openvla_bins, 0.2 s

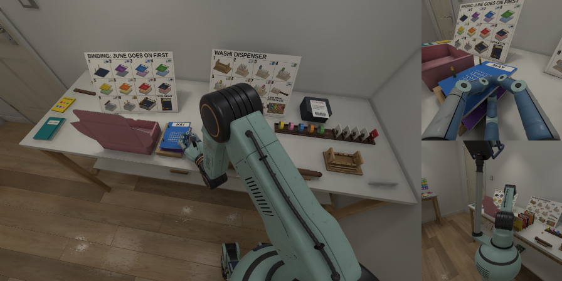R -119 -19 796, -53 -61 58, 78 -8 62, 1, tips 0 -6 146, 6 2 145, -10 7 147. Base. Head 0 56. Camera 726, 0 -56 -83

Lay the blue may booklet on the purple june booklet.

129 128 127 128 128 128 0 128 114 136 146 136 140 110 141 141 128 128 128 128 128
